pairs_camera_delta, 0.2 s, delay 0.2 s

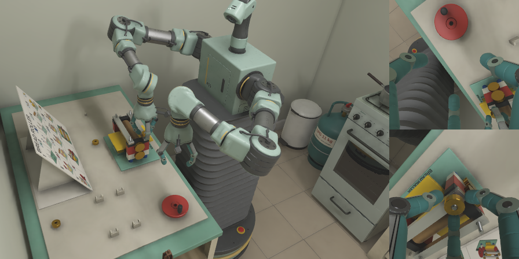R -200 13 1341, -10 77 63, -66 42 -62, 34, tips 0 -25 147, 22 12 146, -22 12 147. L -61 94 1135, -9 77 63, -86 25 -44, 78, tips 0 47 146, 40 -24 147, -41 -23 147. Base. Camera 1847, 9 -77 -63

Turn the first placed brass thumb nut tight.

R: position x=+0 y=+0 z=+0 rotation rx=+3.9 ry=-30.2 rz=-24.9 grip=+1 thumb thumb_x=+0 thumb_y=+0 thumb_z=+0 index index_x=+0 index_y=+0 index_z=+0 middle middle_x=+0 middle_y=+0 middle_z=+0 | L: position x=+0 y=+0 z=+0 rotation rx=-0.1 ry=+0.0 rz=+0.0 grip=+1 thumb thumb_x=+0 thumb_y=+0 thumb_z=+0 index index_x=+0 index_y=+0 index_z=+0 middle middle_x=-1 middle_y=+0 middle_z=+0 | base forward=+0 left=+0 turn_left=+0.0
